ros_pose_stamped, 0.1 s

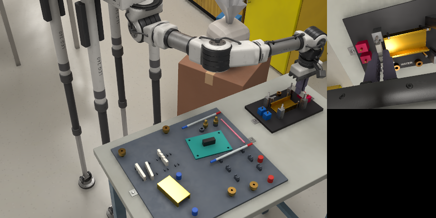R 748 310 70, 0 0 -100, -25 -97 0, 7. Base. Camera 1258 -885 1038, -54 52 -66, 70 72 0
pose: {position: {x: 0.7482, y: 0.3096, z: 0.0703}, orientation: {x: 0.992, y: -0.127, z: 0.000, w: 0.000}}
gripper: {position: 0.0073}
base: {forward: 0.0000, left: 0.0000, turn_left: 0.000}

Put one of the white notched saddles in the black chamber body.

pose: {position: {x: 0.7481, y: 0.3096, z: 0.0654}, orientation: {x: 0.992, y: -0.128, z: 0.000, w: 0.000}}
gripper: {position: 0.0001}
